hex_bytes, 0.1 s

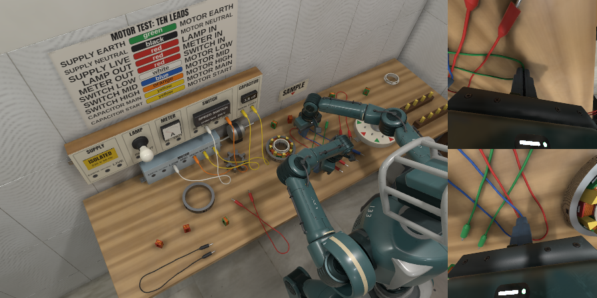R 349 1273 945, 1 100 0, -87 1 -49, 0. L 379 1274 760, -25 97 7, -27 0 -96, 2. Base. Camera 1288, -1 83 56, 100 1 0

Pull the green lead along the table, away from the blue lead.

800800800800800800FF5800800800800800800FFF800800800
